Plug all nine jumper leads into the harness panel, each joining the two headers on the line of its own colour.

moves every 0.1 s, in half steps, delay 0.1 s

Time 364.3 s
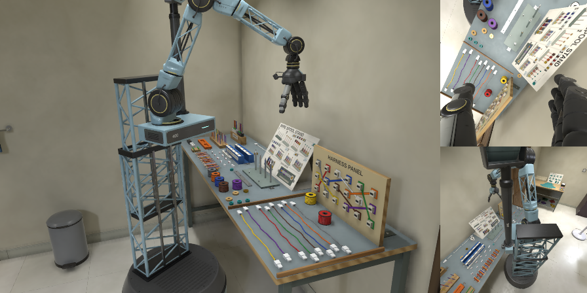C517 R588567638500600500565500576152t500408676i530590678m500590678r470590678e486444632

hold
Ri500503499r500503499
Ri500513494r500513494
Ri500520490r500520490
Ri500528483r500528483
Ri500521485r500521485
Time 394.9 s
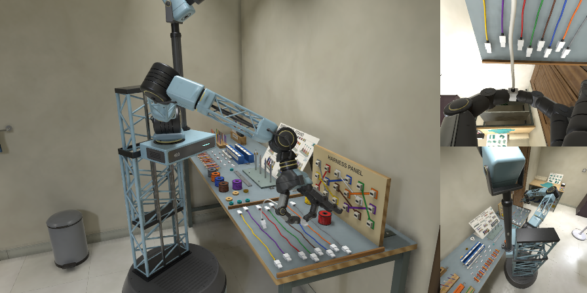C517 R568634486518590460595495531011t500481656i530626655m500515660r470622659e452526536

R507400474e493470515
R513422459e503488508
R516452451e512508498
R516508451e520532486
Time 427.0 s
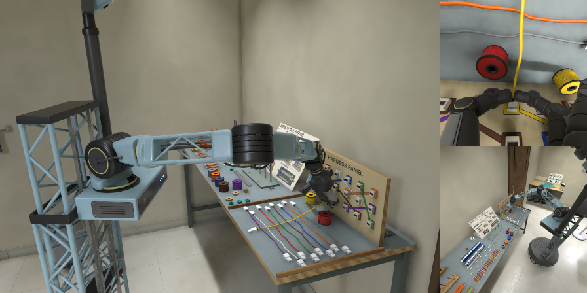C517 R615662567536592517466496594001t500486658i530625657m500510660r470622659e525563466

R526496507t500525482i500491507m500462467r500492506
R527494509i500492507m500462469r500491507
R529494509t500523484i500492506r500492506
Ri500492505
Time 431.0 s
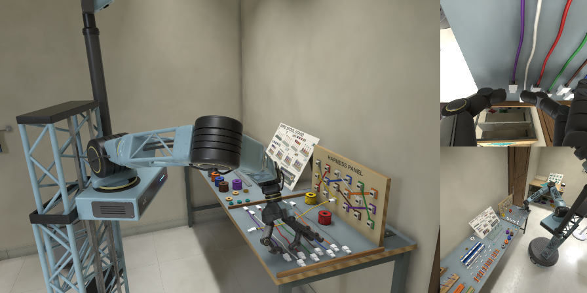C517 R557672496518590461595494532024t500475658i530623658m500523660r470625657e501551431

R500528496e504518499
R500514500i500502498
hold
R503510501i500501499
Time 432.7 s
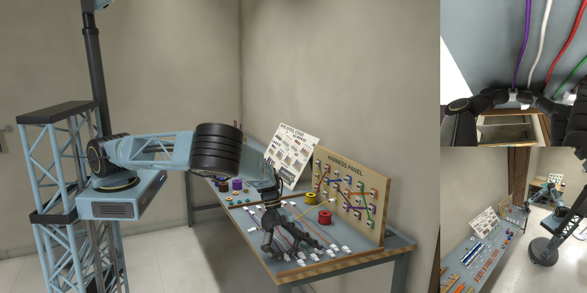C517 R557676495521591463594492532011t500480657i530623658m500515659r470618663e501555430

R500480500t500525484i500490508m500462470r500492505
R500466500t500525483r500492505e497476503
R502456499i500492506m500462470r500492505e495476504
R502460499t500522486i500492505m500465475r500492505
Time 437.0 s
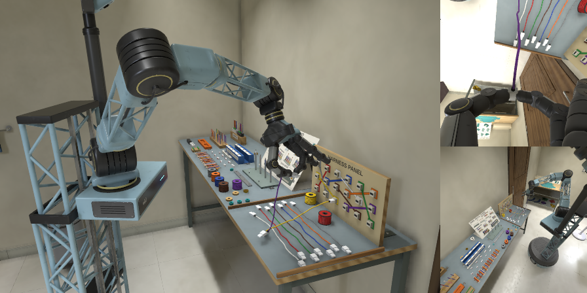C517 R559593490528589464585494552011t500481658i530623659m500515660r470621660e465504430

R470448545500434500500e454518457
R476462522501428502500e449546431
R480472510500426500500e452566422
R479482518502424499500e463578424
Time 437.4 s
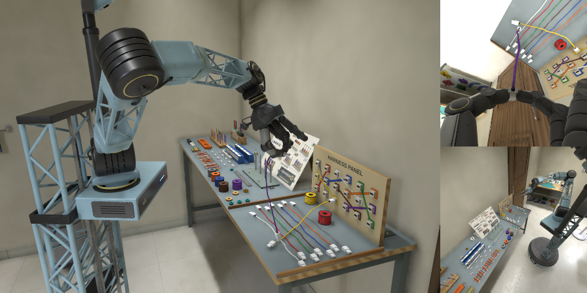C517 R552581502542589482548495588011t500481658i530623659m500515660r470621660e454510419

R474488533502426499500e480580435
R468496559500430500500e505572456
R465510579500434500500e526564473
R470534586501442502500e544560486
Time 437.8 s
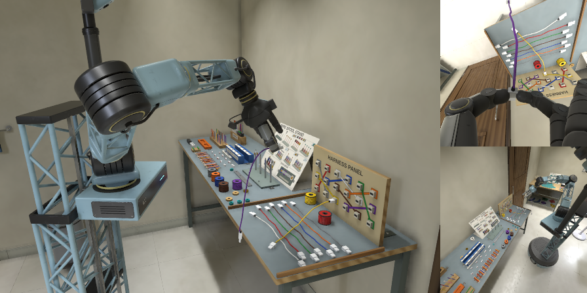C517 R546579512546589506497496600011t500481658i530623659m500515660r470621660e454524409

R482558577501454502500e555558494
R526570559503474501500e567548509
R569566543503490501500e577534525
R601550535e585524539
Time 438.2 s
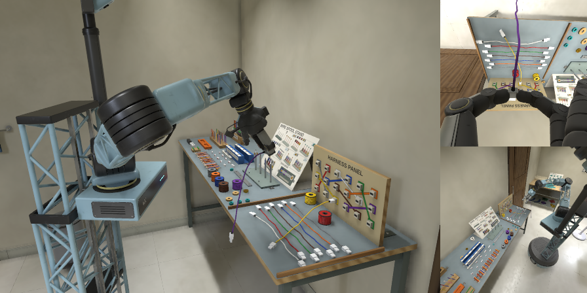C517 R547591526542589518470495595011t500481658i530623658m500515660r470621660e468534411

R614534537e588520548
R618524537e588522553
R620524537e585522556
R618536535e580528556
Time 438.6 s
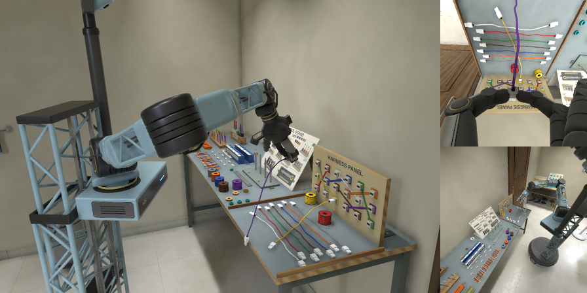C517 R570598534541589519469494595011t500481658i530623658m500515660r470621660e486538422

R611552534e575536553
R601568531e569548549
R594578529e565554548
R584588526499500498500e560560546
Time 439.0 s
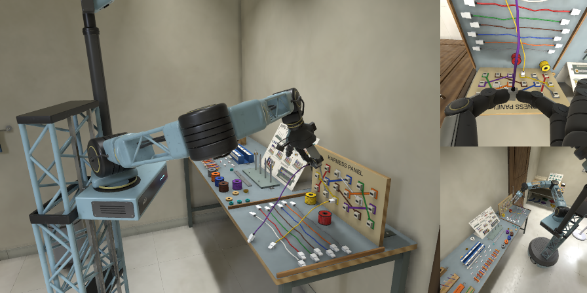C517 R593610541540589519469494595011t500481658i530623658m500515660r470621660e502548433

R577594523498498501500e552558543
R566602518499496503500e547562540
R557606515500494504500e541568536
R547606512500494504500e536568534
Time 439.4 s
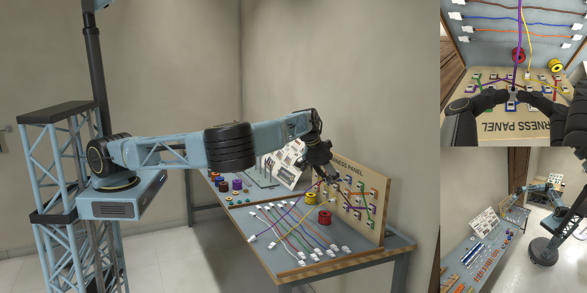C517 R608630546538591519466494594011t500481658i530623658m500515660r470621660e512561442

R542602510500496504500e531562533
R535594508499498503500e526560529
R528586507e519554523
R518566504500500500500
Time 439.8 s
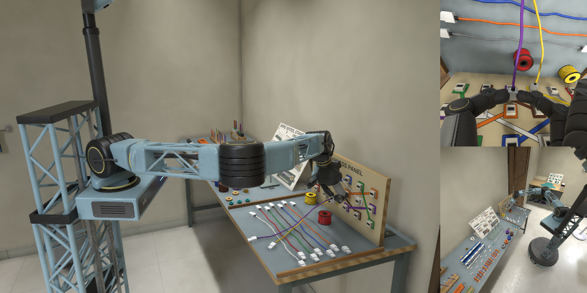C517 R616651549534592520463494593011t500481658i530623658m500515660r470621660e518574449

R511542502
R506520500
R502510499
hold
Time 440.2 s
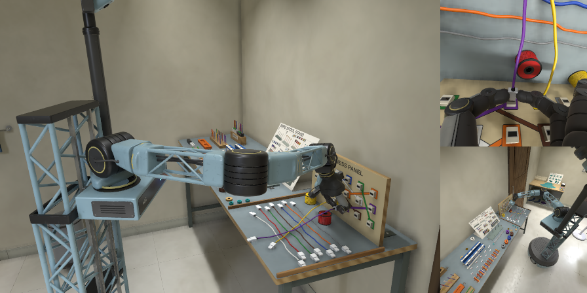C517 R618659549534592520463494593011t500481658i530623658m500515660r470621660e519577450

R500500500
hold
hold
R503500501499500498500
R506500504499502498500
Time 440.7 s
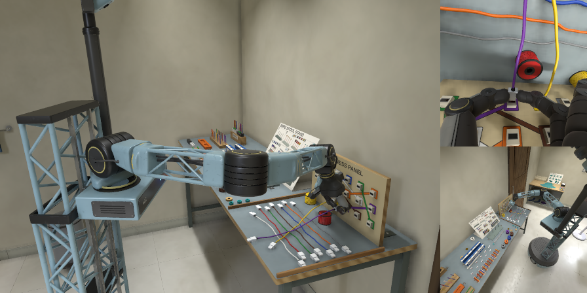C517 R619659549534592520463494593011t500481658i530623658m500515660r470621660e519577450

R508500505
R510502503
R510502503
R510502503
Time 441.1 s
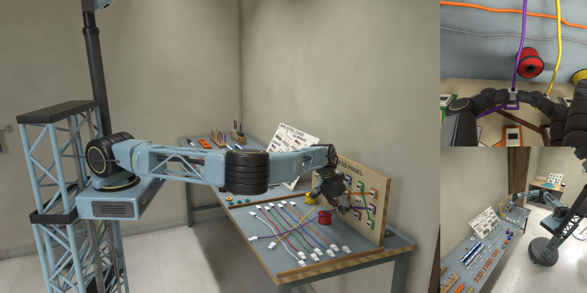C517 R620660550535592519464494593011t500481658i530623658m500515660r470621660e520577452

R510502503
R508502504e505506509
R510502503e505508509
R514500503e506508511
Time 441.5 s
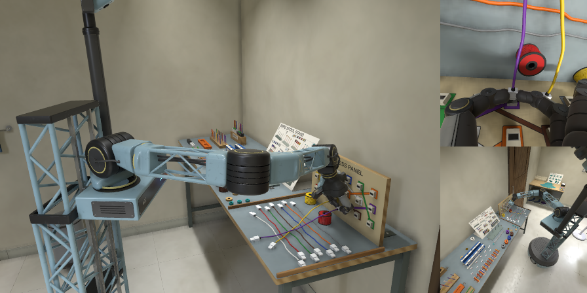C517 R622660551535592519464494593011t500481658i530623658m500515660r470621660e521578453

R517500505e507504512
R519502506e507502514
Rr500507494e506504511
Rr500508492
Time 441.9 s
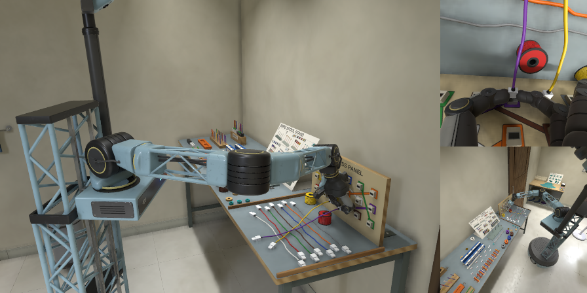C517 R624660551535592519463494593011t500481657i530623658m500515660r470621660e521578455

Rr500508492
Rr500507493
R510502503498500501500t500510495i500502498m500484492r500505495
R507502502t500503499i500501499m500494498r500501500
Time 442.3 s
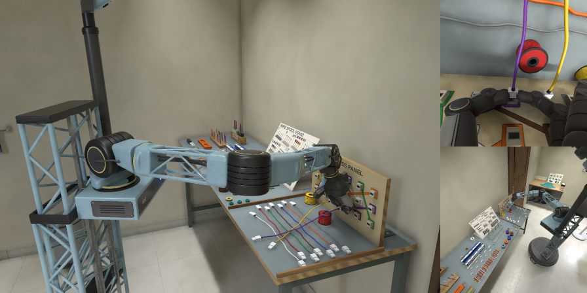C517 R624660551535592519463495593011t500481657i530623658m500515660r470627654e522579455

R504500500t500499500i500501500m500499500r500497503
R502502499m500500501
R499504498t500499500i500501499m500500499
R488506496500502500500t500499500i500499501m500500499
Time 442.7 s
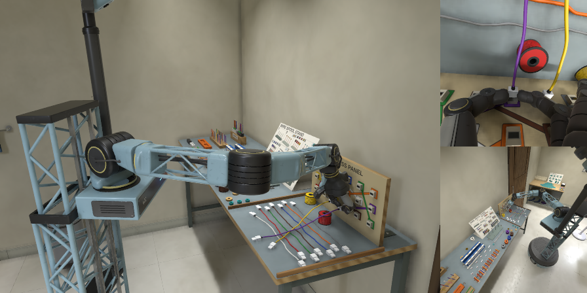C517 R624660551535592519463495593014t500479658i530623658m500516661r470625656e522578455

R478510493500504500500t500497500i500498502m500502499
R474510493500504500500t500495500i500499501m500504500
R476508494500504500500t500495500i500501499m500504500e493502486
R484506497t500498500m500504500e494504489
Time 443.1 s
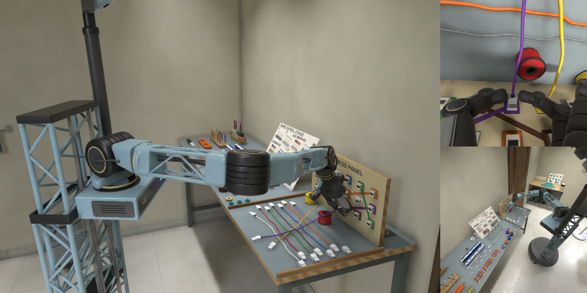C517 R619662550536592518466495594022t500475658i530622659m500520660r470625657e520578452

Rt500501500i500502498m500502500e499504498
Rt500502500
hold
Rt500502501m500498500
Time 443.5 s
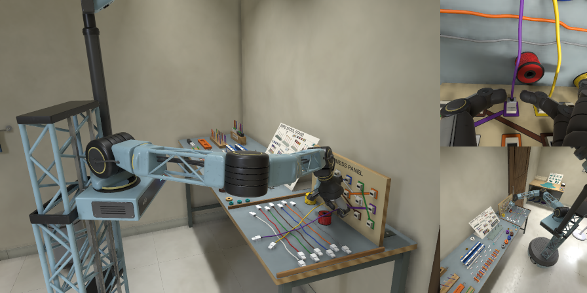C517 R618663550535592518466495594023t500476657i530624657m500522660r470625657e520578451

Rt500505501m500495500
R497498499t500505500m500495500
Rm500495500
R500500500t500504500m500495500
Rm500495500
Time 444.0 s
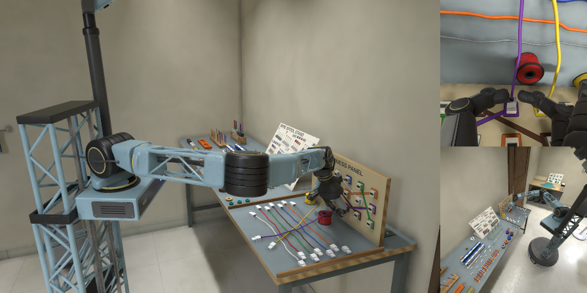C517 R618662550535592518466495594013t500480658i530624657m500517660r470625657e519578451

R503500501t500504500m500495500
R504498500t500504500m500494500
R507498502t500504500m500494500
R510500503t500505499m500494499
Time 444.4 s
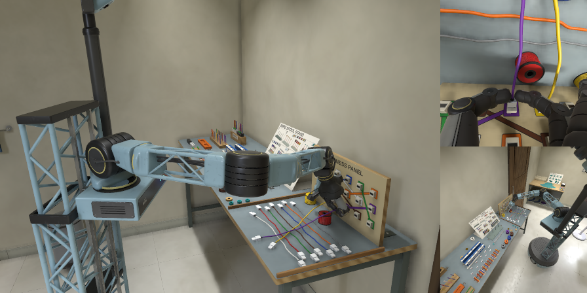C517 R619662550535592518466495594003t500484659i530624657m500510661r470625657e520578452

R513500506t500504497i500499501m500492495
R518500508t500514491i500494505m500477484r500497503
R522498509t500523483i500493506m500466471r500493506
R525498510t500525482i500492506m500463468r500491508
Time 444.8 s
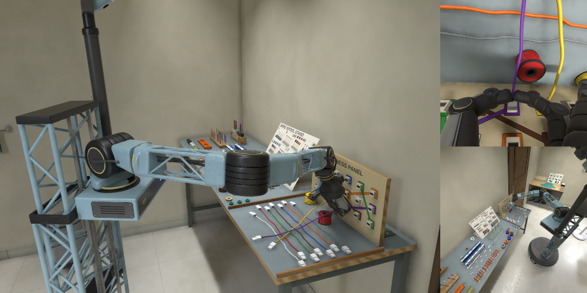C517 R620662550535592518466495594000t500486657i530621660m500508659r470623659e521578453

R525496510t500524484i500492506r500492506
R527494509i500492506m500464471r500492506
R527494509i500492505r500494504
R527494509t500522485i500492505r500498501e508508516
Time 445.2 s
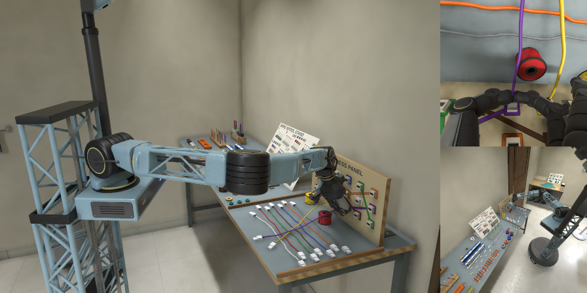C517 R621663550536592517467495594000t500488655i530613666m500508658r470611668e521578454

Ri500492505
Ri500492505r500502498
Ri500492505
R525494510i500495503m500465472r500507495
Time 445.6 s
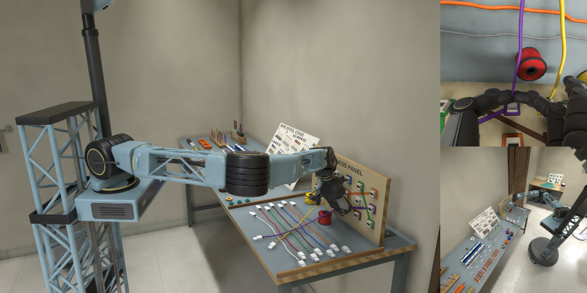C517 R621663550536592518467495594000t500487655i530602673m500508658r470603673e521579453

R517496505t500515491i500504498m500474482r500506496
R507498502t500500499i500517489m500496496r500516489
R502498499t500489502i500519487m500512502r500522483
R497494499t500488502i500515490m500516502r500518486
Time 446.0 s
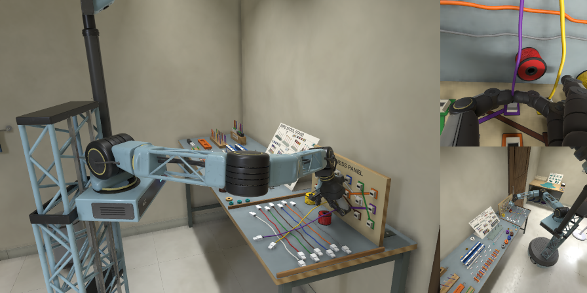C517 R621663550537591518467495594000t500486656i530609669m500509658r470610669e520578452

R492480496t500488503i500512490m500516502
R482464492501502502500t500493501m500507501e493482488
R471452474501522502500t500498500m500501500r500504497e485468476
R461454457500544500500e477458468
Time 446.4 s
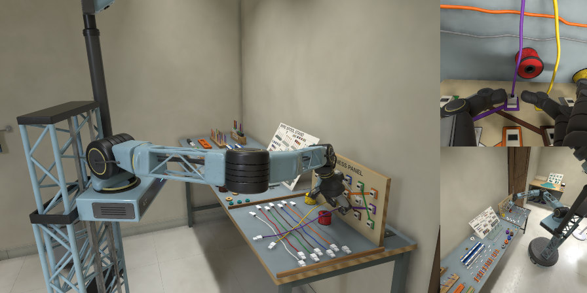C517 R618658549536592517468495595027t500474658i530623658m500524660r470623659e519574449

R456470446500558500500e477474466
R457488441500564500500i500501500r500501499e482482475
R459500436500568500500e487484483
R456502433498572501500e489482487
